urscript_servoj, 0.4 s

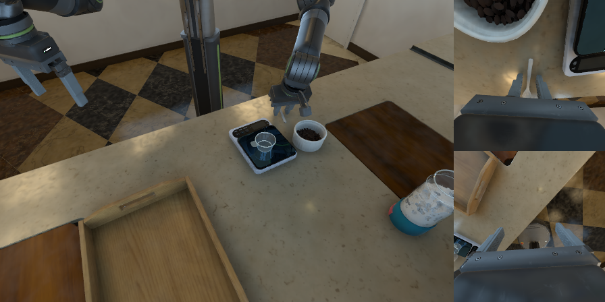R joints 53 -17 63 -6 -114 23, 599 14 233, 0 0 -100, 0 -100 0, 110. L joints -14 41 93 50 -96 27, 243 452 15, -30 -17 -94, 49 -87 0, 28. Torso joints 890. Camera 856 505 528, -59 -25 -77, -35 94 -3
servoj([0.9250, -0.3037, 1.0993, -0.1049, -1.9865, 0.3949]) # right
rq_move(0) # right
servoj([-0.2428, 0.7223, 1.6281, 0.8807, -1.6832, 0.4798]) # left
rq_move(190) # left
set_torso([0.890])

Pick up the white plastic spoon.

servoj([0.9305, -0.3039, 1.0879, -0.1031, -1.9817, 0.3984]) # right
servoj([-0.2368, 0.7142, 1.6059, 0.8730, -1.6768, 0.4647]) # left
rq_move(255) # left
